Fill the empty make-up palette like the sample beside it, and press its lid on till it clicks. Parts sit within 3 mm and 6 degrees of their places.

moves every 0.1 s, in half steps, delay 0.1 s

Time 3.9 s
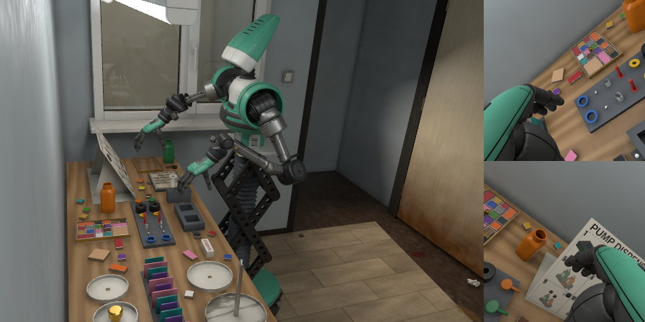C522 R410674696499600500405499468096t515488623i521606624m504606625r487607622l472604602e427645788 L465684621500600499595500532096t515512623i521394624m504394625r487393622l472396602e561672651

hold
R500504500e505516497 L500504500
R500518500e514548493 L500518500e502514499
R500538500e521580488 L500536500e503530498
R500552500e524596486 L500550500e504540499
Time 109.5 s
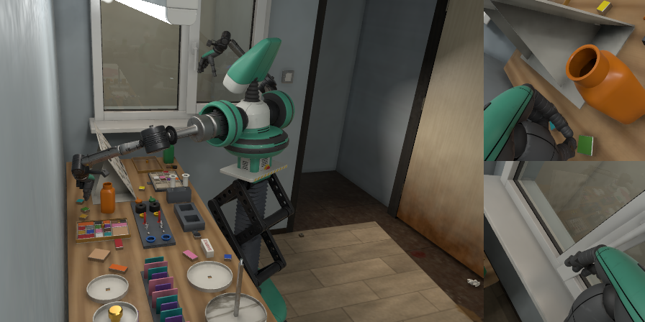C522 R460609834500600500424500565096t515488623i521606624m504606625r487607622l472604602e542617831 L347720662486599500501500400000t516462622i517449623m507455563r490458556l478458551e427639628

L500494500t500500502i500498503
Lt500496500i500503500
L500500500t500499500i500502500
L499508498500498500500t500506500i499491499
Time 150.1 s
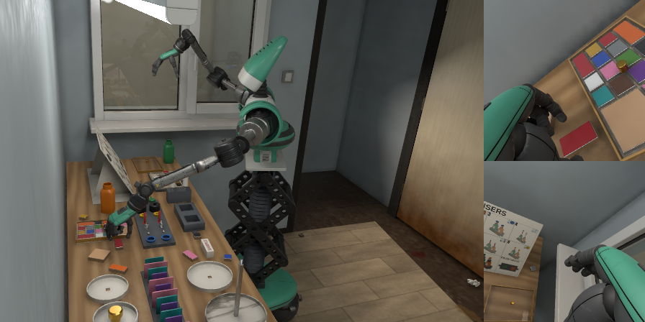C522 R411609794500600500400500501096t515488623i521606624m504606625r487607622l472604602e475617845 L397729600500600500594500535031t515485624i515422625m507456574r490460566l478461559e495645623

hold
hold
L500512500t500495500i500505500
L500524500
L498530501t500495500i500505500
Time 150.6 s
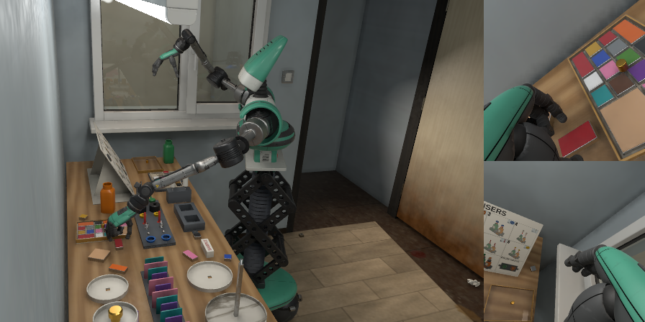C522 R411609794500600500400500501096t515488623i521606624m504606625r487607622l472604602e475617845 L397732600500600500594500535026t515482624i515425626m507456574r490460566l478461559e494646624

L497522499t500496500i500505500
L500514500t500496500i500505500
L502506499t500496500i500506500
Lt500496500i500506500
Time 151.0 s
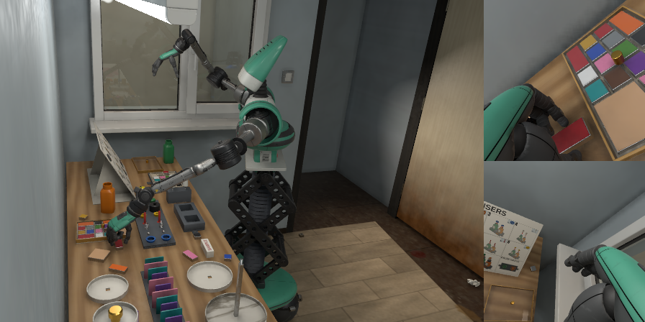C522 R411609794500600500400500501096t515488623i521606624m504606625r487607622l472604602e475617845 L396735600500600500594500535018t515477624i515431626m507456574r490460566l478461559e493648625

L500500500t500496500i500506500
Lt499496500i500506500
Lt500499500i500502500
Lt500495499i501506498r500500499l501499499
Lt501490498i502510497m500500497r500500497l501499498
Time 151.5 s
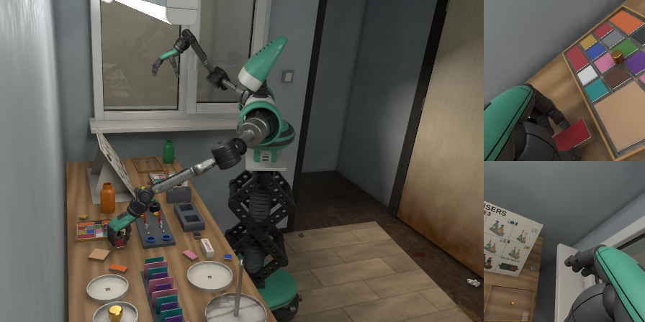C522 R411609794500600500400500501096t515488623i521606624m504606625r487607622l472604602e475617845 L396735600500600500594500535015t515475625i515435626m507456574r490460566l478461559e492648625

Lt501488497i502511496l501500497
Lm500500497r500500497l501500497
Lt501487497i501512497m500500497r500500497
Lm500500497r500500497l500500498
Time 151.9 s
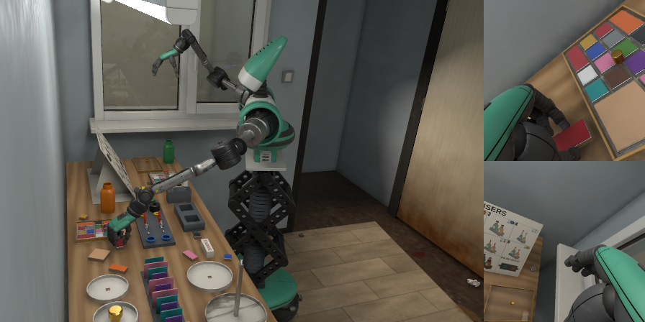C522 R411609794500600500400500501096t515488623i521606624m504606625r487607622l472604602e475617845 L396735600500600500594500535013t515474624i516436625m507456571r490460562l479461556e492648625

Lt501488497m500500497r500500497l500500498
L500490500
L502472499m500500497r500499497l500499498
L504446499502500499500
